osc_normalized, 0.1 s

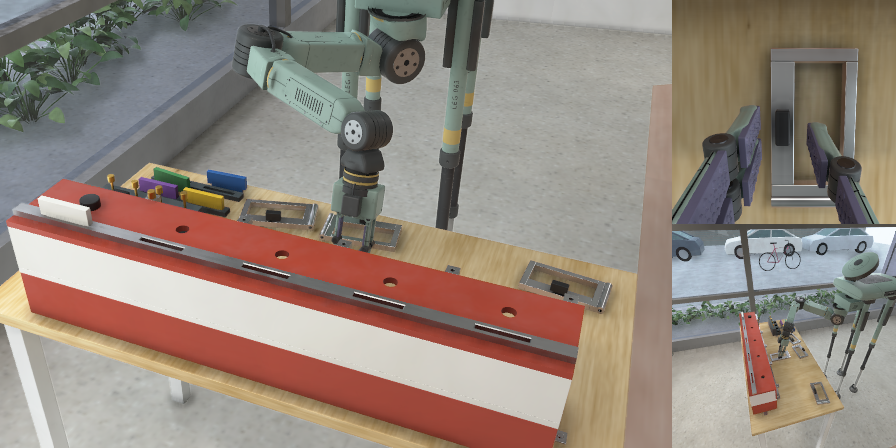R 775 65 839, 26 -1 -97, -5 -100 0, 34. Base. Camera 1853 359 1679, -79 -24 -56, -30 95 2

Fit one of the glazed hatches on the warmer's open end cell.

[0.000, -0.001, -0.037, 0.000, 0.000, 0.000, 0.44, 0.000, 0.000, 0.000]
